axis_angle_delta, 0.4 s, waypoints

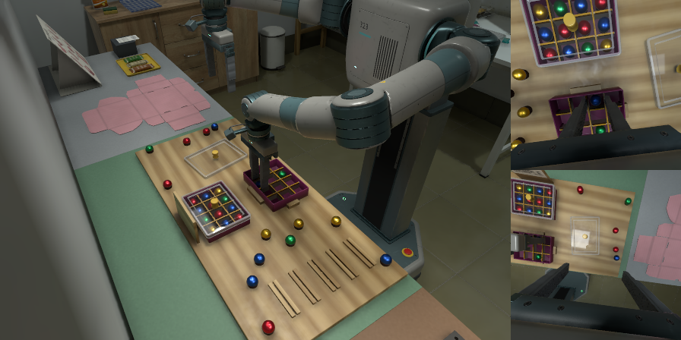R 500 -296 266, 0 0 -100, 0 -100 0, 128. L 534 -15 55, 0 0 -100, 0 -100 0, 42. Base. Camera 965 698 791, -39 -66 -64, -85 53 -3

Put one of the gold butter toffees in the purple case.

right position: 0.0 0.0 0.0
left position: 0.0 1.6 2.3; rotation: -0.99 0.03 0.17 0.1
base: 0.0 0.0 0.0
